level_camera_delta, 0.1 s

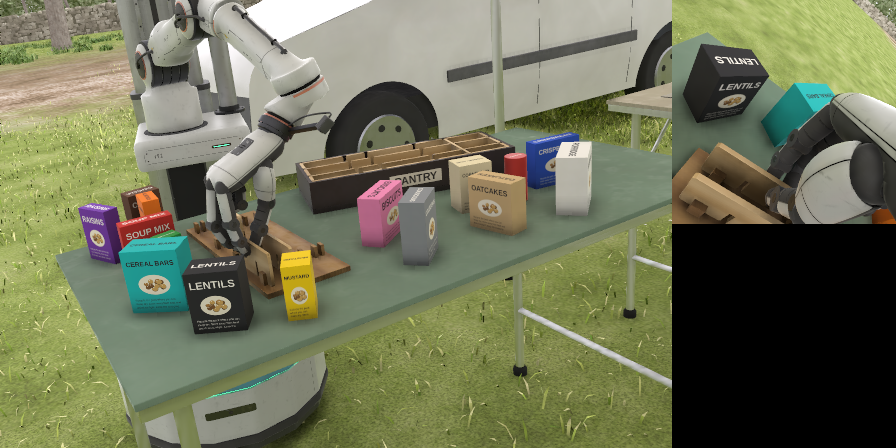R -206 425 1114, -7 100 -4, -86 -8 -50, 1, tips 21 55 176, 34 77 178, 9 77 177, -14 58 84, -30 58 76. Base. Camera 491, -4 34 94, 99 12 0

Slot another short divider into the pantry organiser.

R500493500500500500499t502520493i497488495m499493497r499501497l500501498
